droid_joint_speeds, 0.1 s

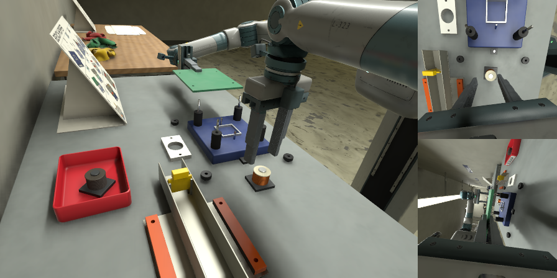R joints 69 51 -85 60 -7 94 -16, 613 -285 931, -23 97 0, 0 0 -100, 6. L joints 92 40 -90 118 91 -89 11, 529 163 888, 2 -1 -100, -92 -39 -1, 59. Torso joints 618. Base. Camera 736 568 1175, -18 -84 -51, -98 17 7

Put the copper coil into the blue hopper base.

[0.00, 0.01, 0.00, 0.01, 0.00, -0.01, 0.00, 1.00, 0.00, 0.00, 0.00, 0.01, 0.00, 0.00, 0.01, 0.54, 0.000, 0.000, 0.000, 0.00]
